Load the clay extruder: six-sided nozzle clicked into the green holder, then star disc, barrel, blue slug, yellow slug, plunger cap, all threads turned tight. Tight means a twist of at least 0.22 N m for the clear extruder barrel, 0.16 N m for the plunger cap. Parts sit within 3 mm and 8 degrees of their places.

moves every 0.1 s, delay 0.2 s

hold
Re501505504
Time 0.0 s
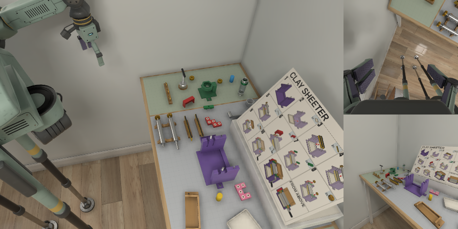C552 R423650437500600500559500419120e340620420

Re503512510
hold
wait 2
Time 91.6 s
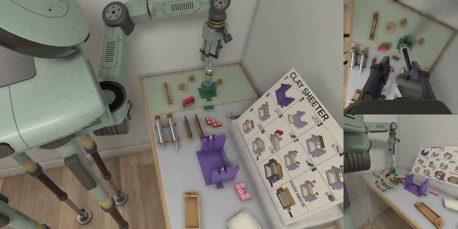C552 R540661450500600500582500557055e452618447

R485499493499486500500
R485500499500487500500
R486500505500487501500e488501500
R490500510499486501500e493509504
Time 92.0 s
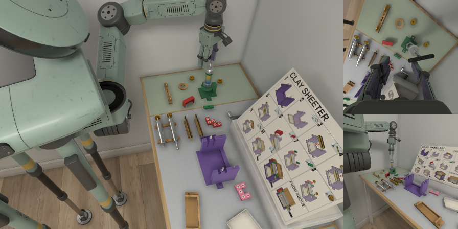C552 R535661444501600500568500574055e445617446

R495500514499486500500e498510505
R501501516500486500500
R507501516501486500500
R513500513501487500500
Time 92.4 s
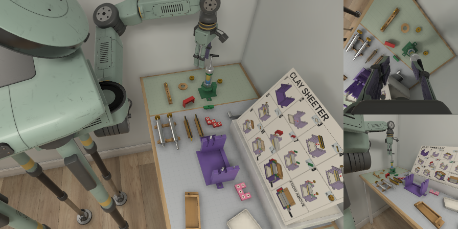C552 R531661448500600499551500586054e443620448

R517500510500487500500
R520500505500486500500
R522500499501487500500
R520500492501490499500
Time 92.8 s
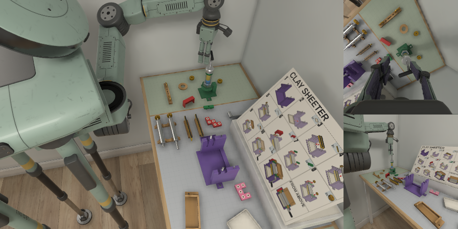C552 R536661453500600499535501594053e448619448

R515500486
R507500492
R498500506
R493500514
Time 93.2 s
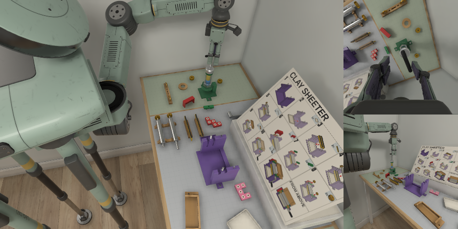C552 R544661450500600500521500598055e456617447

R492500515
R495500510
R498500505
hold
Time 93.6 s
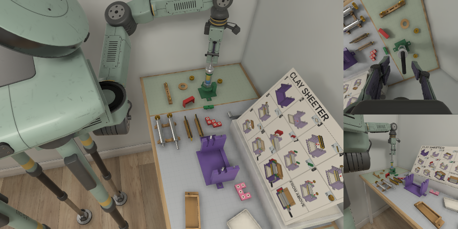C552 R542661455500600500521500598055e453618447

hold
R500500500500500500460
R500500500500502500460
R500500500500505500460
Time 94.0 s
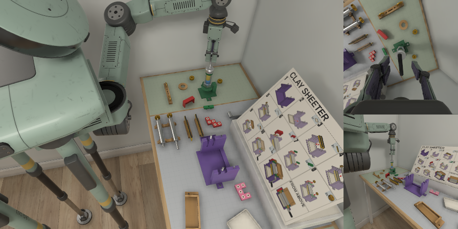C552 R541661456500600500522500598055e453618447

R500500500500511500463
R500500499500519501500
R500500499500529501500
R500500500500537500500
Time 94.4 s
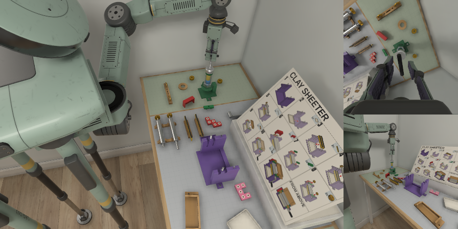C552 R541661456500600500530500595033e453619448

R500500501500542500500
R500500500500544500500
R500500500500541500500
R500500500500537500500
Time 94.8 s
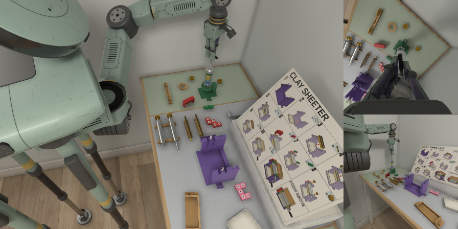C552 R541661456500600500574500568013e454623449

R500500500500530500500
R501500500500523500500
R501500500500513500500
hold
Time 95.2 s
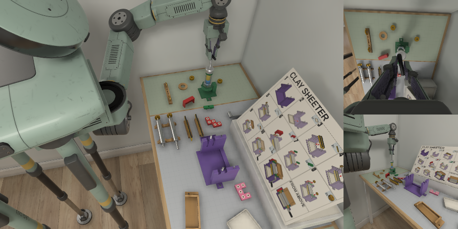C552 R541661456500600500599500517016e455627451

R501500500500502500494
hold
hold
hold
hold
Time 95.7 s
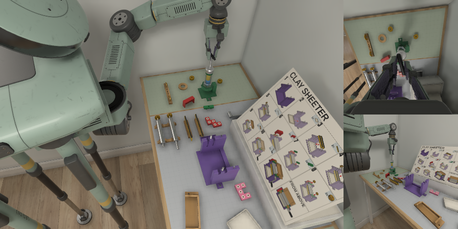C552 R541661456499600500599501510017e456627451

R501500500500501499519
hold
R500500500500501500500
hold
hold
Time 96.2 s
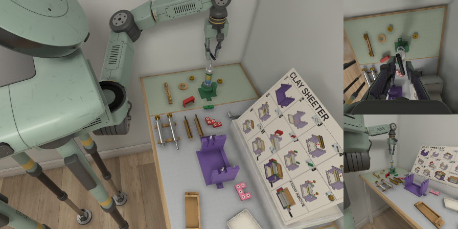C552 R542661456500600500600500510033e456627451

hold
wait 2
R500489500500500500534
R497478498
R485474488
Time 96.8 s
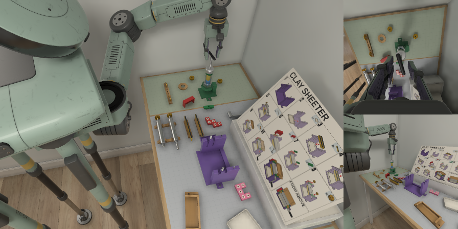C552 R541659456500600500600500509037e456627451

R472479478
R464485473
R462491471
R467495475
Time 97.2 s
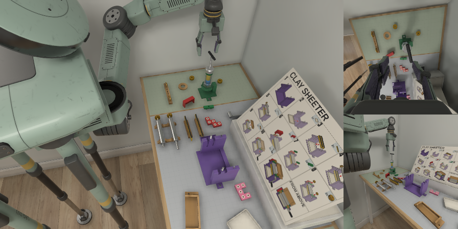C552 R532650448500600500600500509067e447622449

R476497482
R487499490
R495500496
hold
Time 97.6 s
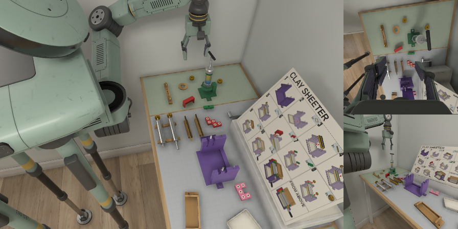C552 R521648439501600501600499509070e438622448

hold
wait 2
R501501500
hold
hold
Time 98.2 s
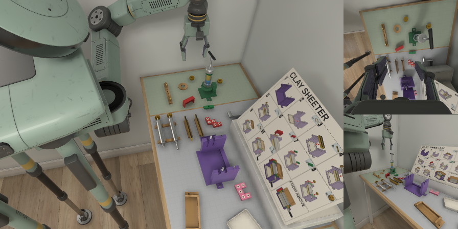C552 R521648439500600500600500509070e438622448

hold
hold
hold
hold
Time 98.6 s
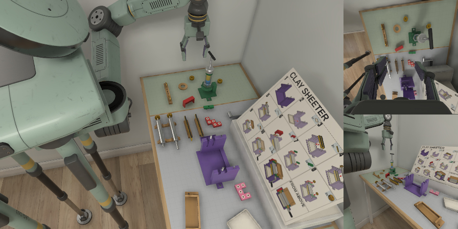C552 R521649439500600500600500509070e438622448

hold
hold
hold
hold
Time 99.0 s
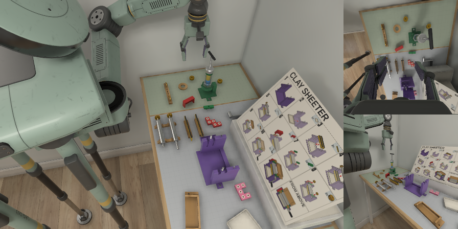C552 R521649439500600500600500509070e438622448

done
